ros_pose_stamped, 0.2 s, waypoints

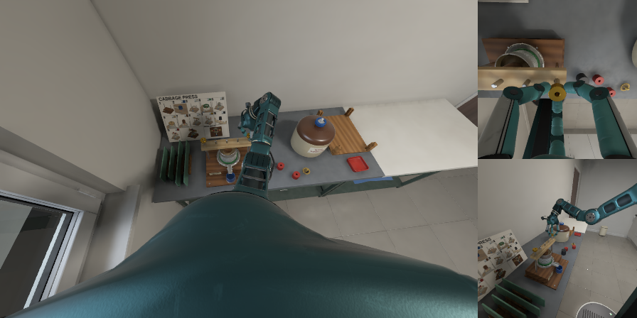R 604 -122 257, 0 -1 -100, -49 -87 0, 25, tips 0 -21 152, 18 11 152, -17 10 152. Base. Camera 95 -8 913, 49 -6 -87, -11 -99 0
pose: {position: {x: 0.6038, y: -0.1220, z: 0.2565}, orientation: {x: 0.968, y: -0.251, z: 0.002, w: 0.003}}
gripper: {position: 0.0246}
thumb: {thumb_x: 0.0000, thumb_y: -0.0215, thumb_z: 0.1520}
index: {index_x: 0.0183, index_y: 0.0106, index_z: 0.1522}
middle: {middle_x: -0.0166, middle_y: 0.0096, middle_z: 0.1525}
base: {forward: 0.0000, left: 0.0000, turn_left: 0.000}

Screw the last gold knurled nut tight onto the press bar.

pose: {position: {x: 0.6071, y: -0.1203, z: 0.2554}, orientation: {x: 0.961, y: -0.276, z: 0.001, w: -0.002}}
gripper: {position: 0.0088}
thumb: {thumb_x: 0.0000, thumb_y: -0.0094, thumb_z: 0.1460}
index: {index_x: 0.0033, index_y: 0.0006, index_z: 0.1432}
middle: {middle_x: -0.0016, middle_y: -0.0004, middle_z: 0.1445}
base: {forward: 0.0001, left: 0.0000, turn_left: 0.000}
